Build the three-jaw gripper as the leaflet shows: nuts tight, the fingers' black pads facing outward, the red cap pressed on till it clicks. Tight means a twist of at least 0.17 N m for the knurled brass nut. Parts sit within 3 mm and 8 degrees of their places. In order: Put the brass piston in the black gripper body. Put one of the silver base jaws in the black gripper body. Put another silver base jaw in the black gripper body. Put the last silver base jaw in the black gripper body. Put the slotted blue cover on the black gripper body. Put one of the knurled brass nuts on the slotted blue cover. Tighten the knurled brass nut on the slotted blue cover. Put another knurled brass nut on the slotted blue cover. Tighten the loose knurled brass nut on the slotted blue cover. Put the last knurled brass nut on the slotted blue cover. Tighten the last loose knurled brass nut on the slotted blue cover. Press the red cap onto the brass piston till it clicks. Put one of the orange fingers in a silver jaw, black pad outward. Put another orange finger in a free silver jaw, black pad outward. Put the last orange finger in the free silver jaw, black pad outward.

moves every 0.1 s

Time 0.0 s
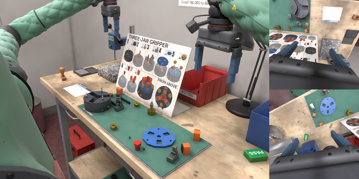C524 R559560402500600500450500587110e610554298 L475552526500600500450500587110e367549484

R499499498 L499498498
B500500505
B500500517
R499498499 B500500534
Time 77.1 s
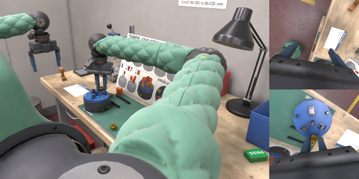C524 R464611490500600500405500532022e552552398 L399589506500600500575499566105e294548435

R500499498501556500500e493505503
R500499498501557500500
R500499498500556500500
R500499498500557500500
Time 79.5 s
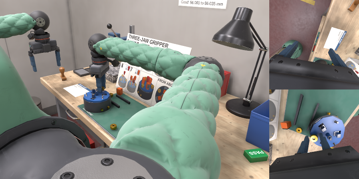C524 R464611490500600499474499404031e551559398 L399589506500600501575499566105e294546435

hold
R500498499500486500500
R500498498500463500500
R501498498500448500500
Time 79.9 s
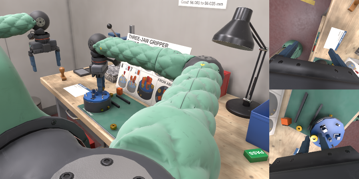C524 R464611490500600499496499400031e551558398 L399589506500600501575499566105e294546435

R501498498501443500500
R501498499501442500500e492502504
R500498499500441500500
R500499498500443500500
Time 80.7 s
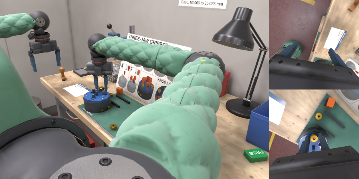C524 R464611490501600500600499503031e551555398 L399589506500600501575499566105e294546435

R500498498500441500500
R500498498500442500500
R500498499500442500500
R500498499500443500500
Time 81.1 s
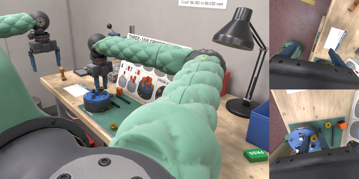C524 R464611491501600500565499576031e552553398 L399589506500600501575499566105e294546435

R500498498500442500500
R500499498500443500500e494507502
R500499498500442500500
R500499498500443500500
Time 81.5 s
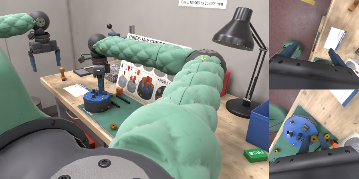C524 R464611490500600501498499600031e552554398 L399589506500600501575499566105e294547435

R500497499500442500500
R500498498500443500500
R500498498500442500500
R500499498500442500500
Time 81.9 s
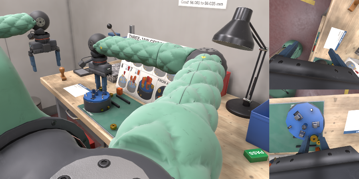C524 R464611490500600501419499558031e552552398 L399589506500600501575499566105e294546435

R500499499500442500500
R500498499500443500500
R501498498500442500469
R501498498500457500500
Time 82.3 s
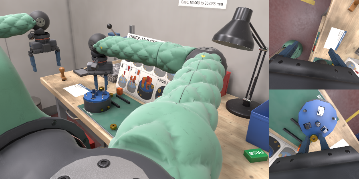C524 R464611490499600500402499479031e552552398 L399589506500600501575499566105e294546435

R500498498500480499500
hold
R500498499500500500500
hold
hold
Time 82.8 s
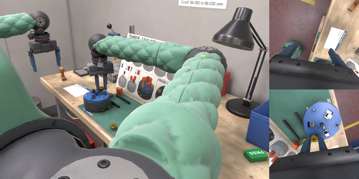C524 R464611490500600500408500461024e552551398 L399589506500600501575499566105e294546435

hold
R500498499500523500500
R500498499500545500500
R500498499500556500500
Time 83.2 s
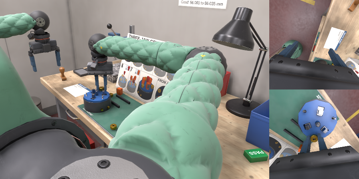C524 R464611490500600500400500500024e552551398 L399589506500600501575499566105e294546435

R500498499501557500500e493508503
R500498499501558500500
R500498499500558500500
R500498499500557500500
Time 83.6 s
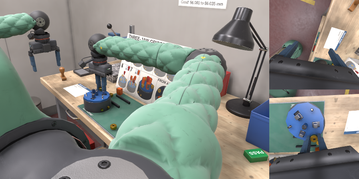C524 R464611490500600500425500566024e552553398 L399589506500600501575499566105e294547435

R500498499501558500500
R500498499501557500500
R500498499501557500500
R500498499501556500500
